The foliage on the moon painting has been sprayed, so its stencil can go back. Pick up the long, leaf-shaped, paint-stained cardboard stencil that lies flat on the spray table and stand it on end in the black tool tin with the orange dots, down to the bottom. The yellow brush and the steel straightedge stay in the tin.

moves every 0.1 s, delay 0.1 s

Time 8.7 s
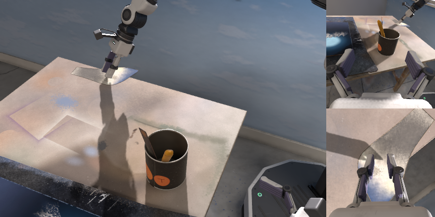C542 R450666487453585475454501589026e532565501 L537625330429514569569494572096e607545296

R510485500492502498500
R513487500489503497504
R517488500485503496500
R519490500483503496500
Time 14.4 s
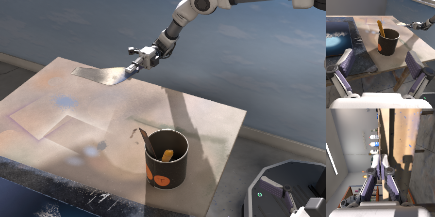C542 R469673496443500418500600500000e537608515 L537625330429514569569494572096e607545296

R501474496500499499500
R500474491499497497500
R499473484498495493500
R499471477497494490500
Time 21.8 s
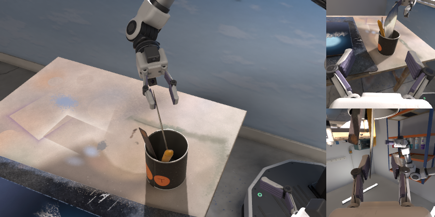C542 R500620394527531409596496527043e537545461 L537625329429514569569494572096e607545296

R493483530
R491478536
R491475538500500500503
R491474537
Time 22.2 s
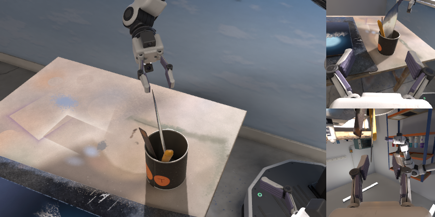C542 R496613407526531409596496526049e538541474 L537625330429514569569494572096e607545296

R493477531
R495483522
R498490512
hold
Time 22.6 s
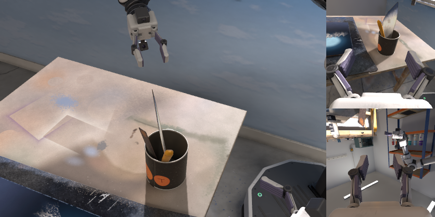C542 R493606417526531409596496526050e539539482 L537625330429514569569494572096e607545296

R501498501
R501499500
hold
hold
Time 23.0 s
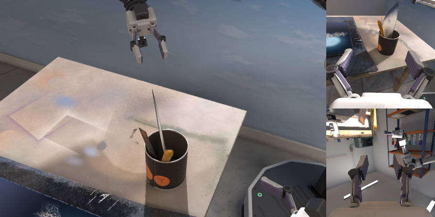C542 R493605419526531409596496526050e539539483 L537625330429514569569494572096e607545296

hold
hold
hold
hold
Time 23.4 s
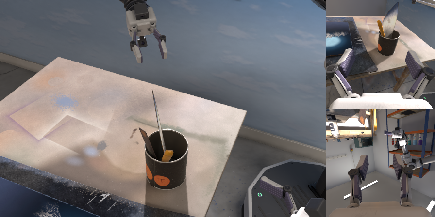C542 R493605419526531409596496526050e539539483 L537625330429514569569494572096e607545296

hold
hold
hold
hold
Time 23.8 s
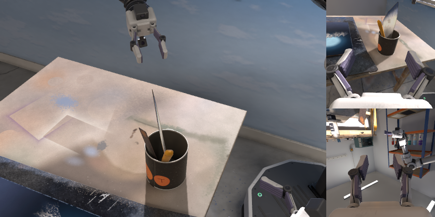C542 R493605418526531409596496526050e539539483 L537625330429514569569494572096e607545296

done
